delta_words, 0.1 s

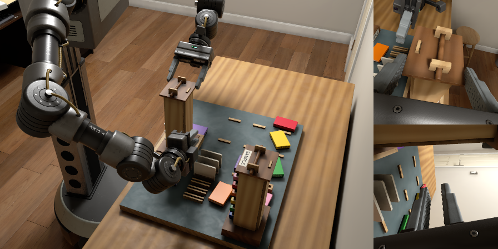R 19 752 843, 40 21 89, -7 -96 25, 17. L -9 667 1000, -34 47 -81, -92 0 39, 81. Base. Camera 1756, 0 64 77, 100 0 0

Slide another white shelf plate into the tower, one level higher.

R right 46 down 15 away 3 tipnear 11 tipleft 3 L right 0 tipaway 0 close 10
